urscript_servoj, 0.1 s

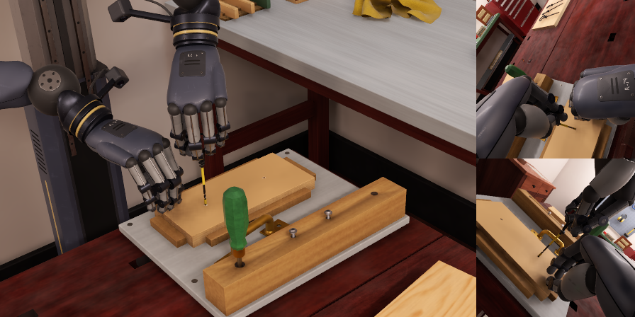R joints 0 34 -49 108 -28 -36 60, 433 -91 37, 36 14 -92, 87 32 39, 2, tips 15 39 124, 21 56 125, 4 56 125, -12 57 121, -28 58 110. L joints 47 19 -80 101 26 -65 44, 456 -60 115, -2 1 -100, -78 62 2, 0, tips 14 -51 120, 24 -44 123, 3 -54 125, -12 -50 120, -27 -49 109. Torso joints 916. Base. Camera 1218 -511 617, -71 49 -51, 60 80 -6
servoj([-0.0081, 0.5933, -0.8571, 1.8815, -0.4814, -0.6223, 1.0447]) # right
rq_move(251) # right
set_thumb([0.015, 0.039, 0.124]) # right
set_index([0.021, 0.056, 0.125]) # right
set_middle([0.004, 0.056, 0.125]) # right
set_ring([-0.012, 0.057, 0.121]) # right
set_little([-0.028, 0.058, 0.110]) # right
servoj([0.8289, 0.3343, -1.3958, 1.7710, 0.4511, -1.1309, 0.7755]) # left
rq_move(255) # left
set_thumb([0.014, -0.051, 0.120]) # left
set_index([0.024, -0.044, 0.123]) # left
set_middle([0.003, -0.054, 0.125]) # left
set_ring([-0.012, -0.050, 0.120]) # left
set_little([-0.027, -0.049, 0.109]) # left
set_torso([0.916])
set_base([0.000, 0.000, 0.0000])

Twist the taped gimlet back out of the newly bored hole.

servoj([-0.0108, 0.5887, -0.8584, 1.8629, -0.4863, -0.6165, 1.0471]) # right
rq_move(204) # right
set_thumb([0.014, 0.021, 0.127]) # right
servoj([0.7256, 0.2005, -1.3239, 1.7396, 0.1769, -1.4565, 1.1603]) # left
set_thumb([0.019, -0.074, 0.106]) # left
set_index([0.019, -0.031, 0.116]) # left
set_middle([0.004, -0.045, 0.120]) # left
set_ring([-0.012, -0.048, 0.120]) # left
set_base([0.000, 0.000, 0.0003])
